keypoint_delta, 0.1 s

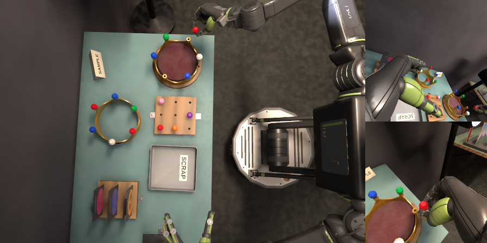R 48 904 418, -49 83 -27, -49 0 87, 8, tips 15 31 124, 15 63 125, 7 45 62, -10 42 56, -22 42 51. L 17 728 -185, -6 30 95, 100 1 6, 96, tips 15 12 123, 21 -106 124, 4 -106 125, -13 -107 122, -28 -104 102. Camera 1053, 0 100 10, 100 0 0

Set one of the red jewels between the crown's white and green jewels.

R483506490495500508503500493t502517495i502484495m500500500r499499500l500500500 L499500500501500499501501499
